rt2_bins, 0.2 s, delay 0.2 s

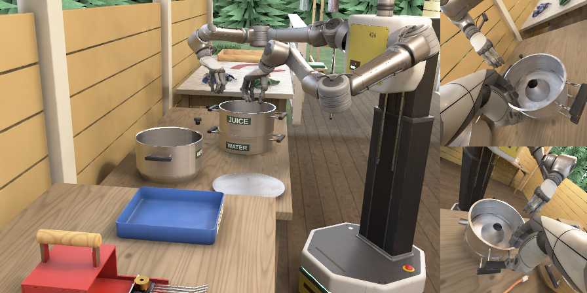R 574 -422 247, -2 0 -100, -32 95 0, 32, tips 15 27 134, 25 75 135, 7 75 135, -11 75 131. L 499 -190 246, -1 0 -100, -31 95 0, 32, tips 15 -26 134, 25 -75 135, 7 -75 135, -12 -75 131. Base. Camera 1380 1447 660, -38 -87 -32, -92 40 2

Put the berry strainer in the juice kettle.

0 128 128 128 128 128 128 178 128 128 128 128 128 128 128 128 128 128 128 128 128 128 128 128 128 128 174 128 128 128 128 128 128 128 128 128 128 128 128 164 132 128
